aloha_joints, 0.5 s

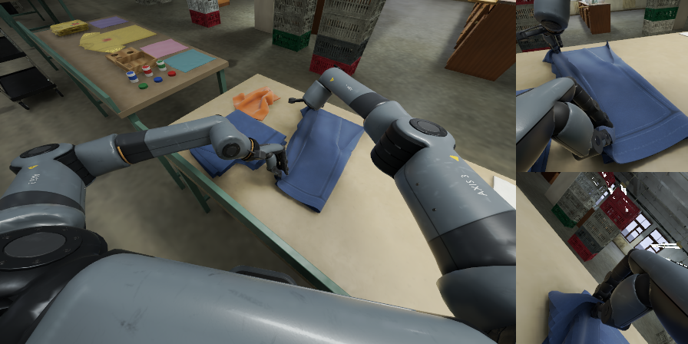R joints 79 20 -70 28 -150 43 -121, 852 -124 842, 37 -20 -91, 90 -16 40, 0, tips 16 32 124, 24 47 124, 6 49 125, -13 48 121. L joints 44 62 -55 114 -104 39 -141, 452 -13 846, -23 -49 -84, -90 44 -1, 0, tips 16 -34 122, 24 -49 124, 6 -47 124, -13 -48 121. Torso joints 560. Base. Head 10 55. Camera 122 13 1304, 57 10 -82, 17 -99 0
[0.770, 1.082, -0.959, 1.989, -1.815, 0.674, -2.458, 0.00, 0.016, -0.034, 0.122, 0.024, -0.049, 0.124, 0.006, -0.047, 0.124, -0.013, -0.048, 0.121, 1.385, 0.350, -1.216, 0.485, -2.624, 0.742, -2.117, 0.00, 0.016, 0.032, 0.124, 0.024, 0.047, 0.124, 0.006, 0.049, 0.125, -0.013, 0.048, 0.121, 0.560, 0.000, 0.000, 0.000, 0.173, 0.959]

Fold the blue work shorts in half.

[0.745, 1.089, -0.962, 1.973, -1.748, 0.648, -2.530, 0.00, 0.021, -0.063, 0.109, 0.022, -0.027, 0.113, 0.006, -0.037, 0.119, -0.013, -0.047, 0.121, 1.400, 0.300, -1.253, 0.401, -2.628, 0.697, -2.091, 0.00, 0.021, 0.069, 0.107, 0.022, 0.028, 0.113, 0.006, 0.037, 0.118, -0.013, 0.048, 0.121, 0.560, 0.000, 0.000, 0.000, 0.172, 0.959]
